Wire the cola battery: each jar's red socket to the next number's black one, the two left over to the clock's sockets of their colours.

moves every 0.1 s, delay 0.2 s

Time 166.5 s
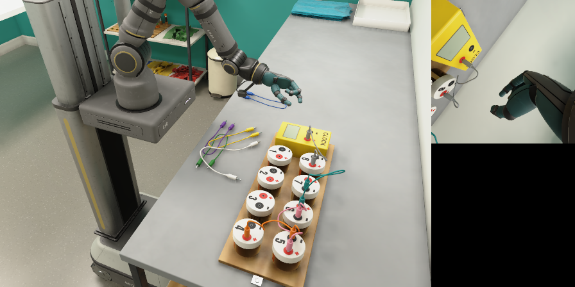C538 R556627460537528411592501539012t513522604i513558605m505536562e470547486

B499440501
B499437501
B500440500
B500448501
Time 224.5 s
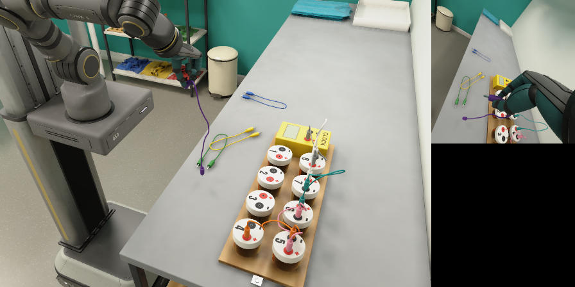C538 R484595428498600504578499562001t515531605i513551606m506538553e394552436

R528555480484494485500t500512496i502487495m500500499
R534554476485496485500t500514495i502486495
R537553474485498485500t500515494i503484494
R540553472485501485500t500516494
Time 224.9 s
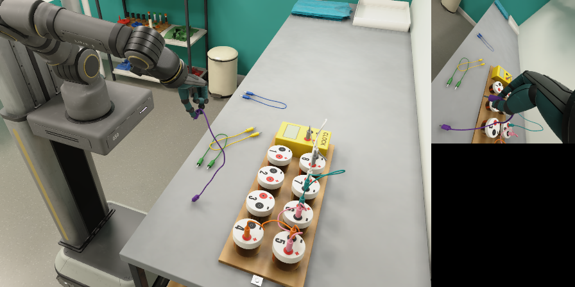C538 R490612421512599488573500569001t515531605i513551606m506538553e394556431

R541552471485503485500
R543548470485504485500t500515494
R544543470486505486500
R545536469488506488500
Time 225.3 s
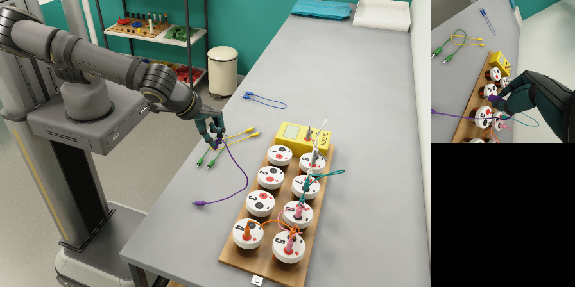C538 R502628412526593473572500570001t515531604i514551606m506538553e400563424

R545531468489507490500
R543527469491506492500
R538524473492506493500
R530522479
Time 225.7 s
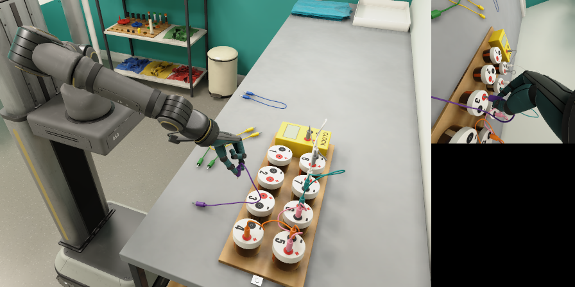C538 R515640402536584459575500566001t515531604i514551606m506538553e409571419

R521519485496504496500
R512513491
R506507495t499511496i501488496
Rt499507498i501492498
